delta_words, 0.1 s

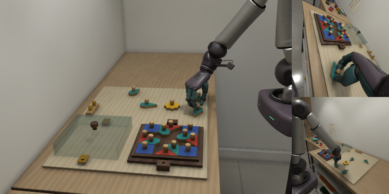R 192 573 1225, 0 100 1, -83 1 -56, 23, tips 15 27 124, 24 66 125, 6 65 126, -10 40 66, -21 39 59. Base. Camera 626, -2 40 92, 100 4 0

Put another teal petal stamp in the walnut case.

R down 5 tipaway 0 close 7t500504500i500496500m500494500r500500500l500500500 B500500500
